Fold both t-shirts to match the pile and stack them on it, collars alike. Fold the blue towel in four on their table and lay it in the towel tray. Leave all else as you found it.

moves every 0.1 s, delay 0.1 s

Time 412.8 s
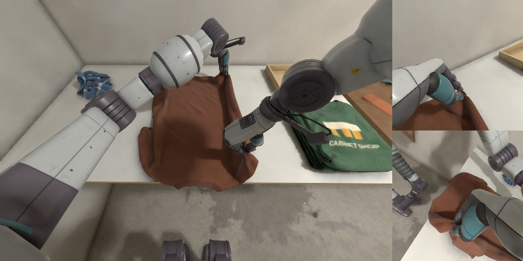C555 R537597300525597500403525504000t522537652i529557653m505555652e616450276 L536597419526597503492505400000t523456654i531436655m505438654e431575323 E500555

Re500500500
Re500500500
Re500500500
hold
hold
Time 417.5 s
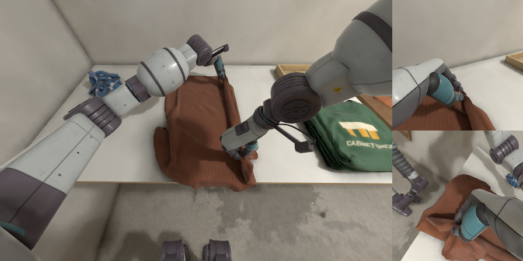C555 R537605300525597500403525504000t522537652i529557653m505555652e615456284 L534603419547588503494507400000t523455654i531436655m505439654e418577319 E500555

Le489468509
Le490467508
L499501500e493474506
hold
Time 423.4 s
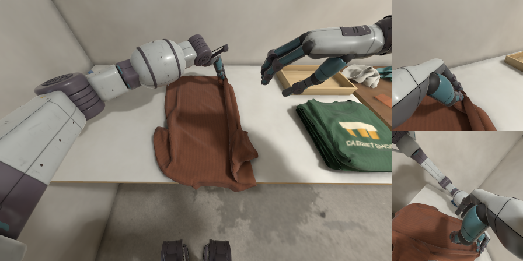C555 R554550326458590516413456523053t521521653i530595654m506594655e668504227 L533603419547588503494507400000t523455654i531436655m505439654e412561324 E500555

R492471513508508518500e504515490
R496471516508510518500e504516490
R499472518507511517500e504518492
R502475519506513516500e503521494
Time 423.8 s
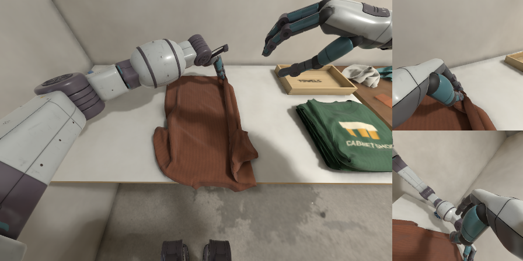C555 R550535334440572533432431527053t521521653i530595654m506594655e670510223 L533603419547588503494507400000t523455654i531436655m505439654e412561324 E500555

R506478521505514515500e504521493
R510482522504515513500e503522495
R514488524502517511500e502522497
R517494525501519508500e502523497
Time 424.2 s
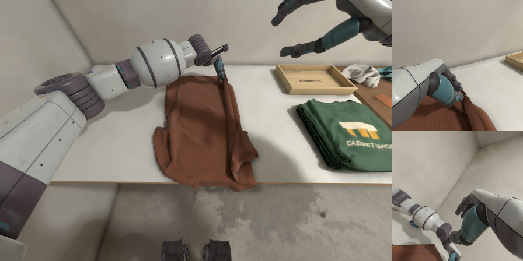C555 R554527344436559550453419535053t521521653i530595654m506594655e671517220 L533603419547588503494507400000t523455654i531436655m505439654e412561324 E500555

R521502527499520503500
R524512527497520498500
R526521525494520495500e501522502
R525529519491517491500e500523503
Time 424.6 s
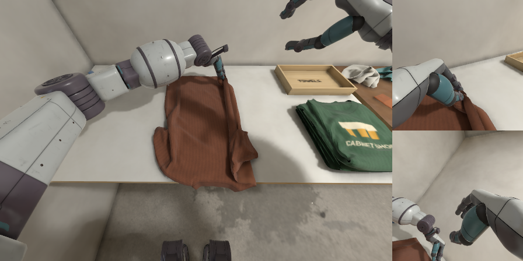C555 R564531355452561563465421550053t521521653i530595654m506594655e672524220 L533603419547588503494507400000t523455654i531436655m505439654e412561324 E500555

R521535511488514488500e500522505 Le500501500
R516540503486510487500e500519505
R510540495485505486500
R506543487484501485500
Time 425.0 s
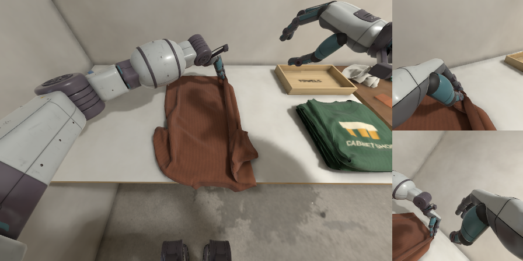C555 R572548357473579555461439569053t521521653i530595654m506594655e671532222 L533603419547588503494507400000t523455654i531436655m505439654e412561324 E500555

R502540481483497485500
R498537476483493486500
R495533472483490487500e498513510
R493529470484488488500e499510509
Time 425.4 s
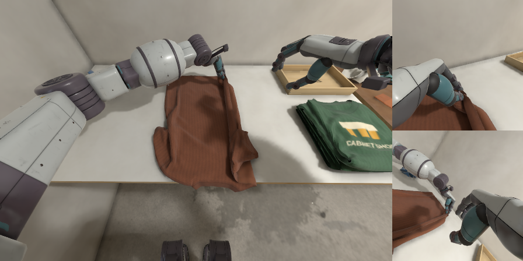C555 R572564346486593533445465576053t521521653i530595654m506594655e671537225 L533603419547588503494507400000t523455654i531436655m505439654e412561324 E500555

R492524469486486489500
R492520469487485491500
R493516470488485493500
R494513473489486494500e498508509
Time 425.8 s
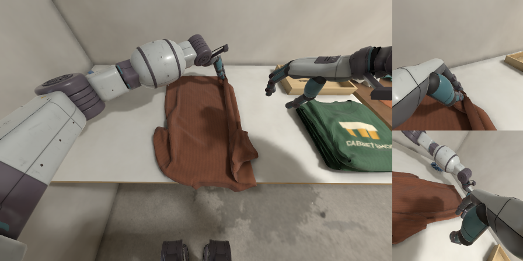C555 R570572334494599516429484569053t521521653i530595654m506594655e671540228 L533603419547588503494507400000t523455654i531436655m505439654e413561324 E500555

R494509476491487495500e498507509
R495506479492488496500e498507509
R496505483494490497500e499505506
R498503488496493498500
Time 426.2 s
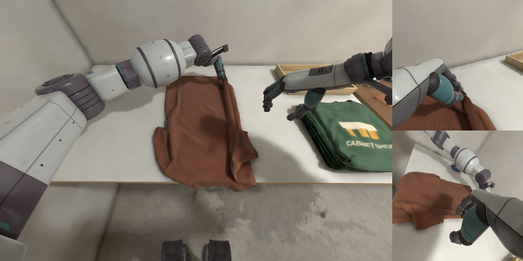C555 R568576324499600504417497555053t521521653i530595654m506594655e670542230 L533603419547588503494507400000t523455654i531436655m505439654e413561324 E500555

R498502492497495499500
R499500496
hold
R500500500
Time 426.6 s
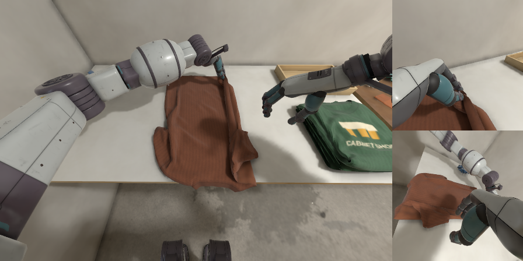C555 R567577321500600501413500550053t521521653i530595654m506594655e670543232 L533603419547588503494507400000t523455654i531436655m505439654e412561324 E500555

hold
R500500500
hold
L499500502 B498499500
L499500505 B496499500
L499500507 B493498501
L498499509 B490497501
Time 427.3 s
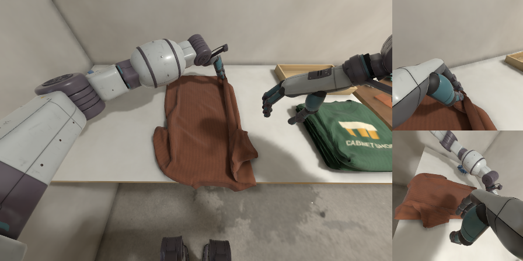C555 R567577321500600500414500550053t521521653i530595654m506594655e670543231 L533603420547588503494506400000t523455654i531436655m505439654e413561323 E500555

L497499510 B488496501
L498499512 B487496500
L498500513 B486496500
L497500515 B485496501
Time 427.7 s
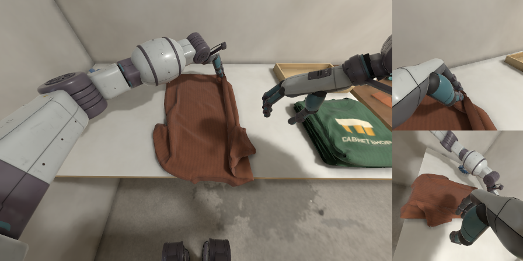C555 R567577321500600500414500550053t521521653i530595654m506594655e670543231 L532603425547588503493507400000t523455654i531436655m505439654e416560324 E500555

L496500515e506494503 B485495501
L496500514 B485495501
L497500513 B486496501
L498500512 B487497501
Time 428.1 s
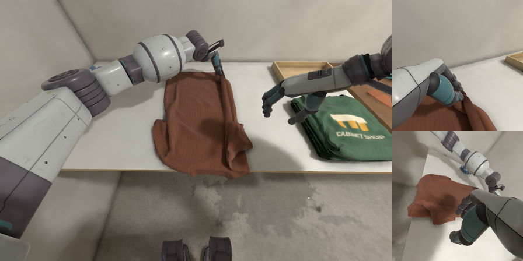C555 R567577321500600501414500550053t521521653i530595654m506594655e670543231 L531603431547588502493506400000t523455654i531436655m505439654e418559325 E500555

L497500512 B489497500
L497501510 B491497500
L499500507 B493498500
L500500504 B496499500
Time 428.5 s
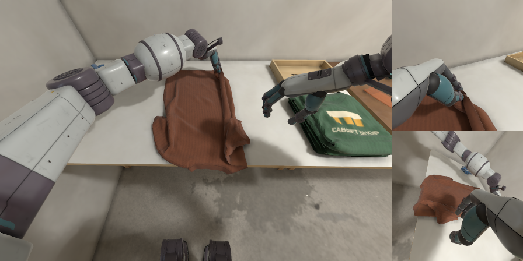C555 R567577321500600501414500550053t521521653i530595654m506594655e670543232 L530603435547588503493506400000t523455654i531436655m505439654e420558326 E500555

hold
hold
R500500501499500500500
R500500500
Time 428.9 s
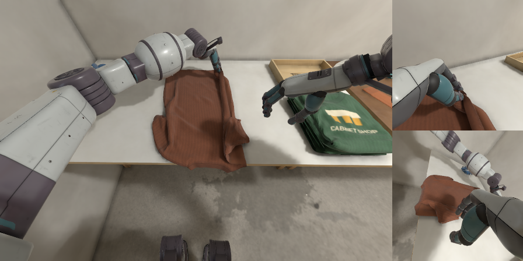C555 R567577321500600500414500550053t521521653i530595654m506594655e670543232 L530603436547588503494507400000t523455654i531436655m505439654e421558326 E500555

hold
hold
R500500500
hold
